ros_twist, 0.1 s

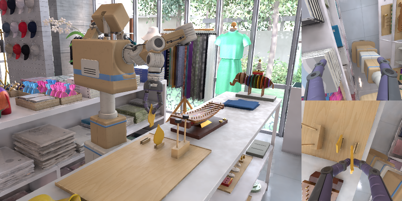R -141 -535 160, -13 -5 -99, -37 93 1, 0, tips 0 -9 145, 0 8 146. L 333 240 254, 0 0 -100, 0 -100 0, 126, tips 0 75 146, 0 -74 147. Base. Camera -943 -1289 498, 70 67 -25, 69 -72 1

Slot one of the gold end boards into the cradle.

right_twist: {linear: {x: 0.082, y: -0.032, z: 0.025}, angular: {x: 0.00, y: 0.02, z: 0.67}}
right_gripper: {position: 0.000}
right_thumb: {thumb_x: 0.000, thumb_y: 0.000, thumb_z: 0.000}
right_index: {index_x: 0.000, index_y: 0.000, index_z: 0.000}
left_twist: {linear: {x: -0.002, y: -0.003, z: 0.001}, angular: {x: 0.00, y: 0.00, z: 0.00}}
left_gripper: {position: 0.126}
left_thumb: {thumb_x: 0.000, thumb_y: 0.000, thumb_z: 0.000}
left_index: {index_x: 0.000, index_y: 0.000, index_z: 0.000}
cmd_vel: {linear: {x: 0.000, y: 0.000}, angular: {z: 0.00}}
